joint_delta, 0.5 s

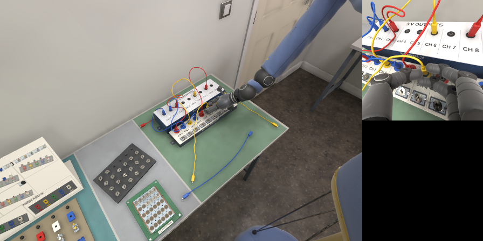R joints 68 90 -128 117 15 -35 -160, 529 -642 61, 67 -15 -73, -43 -88 -22, 0, tips 0 -11 160, 15 16 163, -15 -1 156. Torso joints 884. Base. Camera 494 119 921, 15 -60 -79, -98 -20 -4

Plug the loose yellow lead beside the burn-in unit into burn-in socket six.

R501497502504489482495500t500518489i500471480m500493494 B500500500
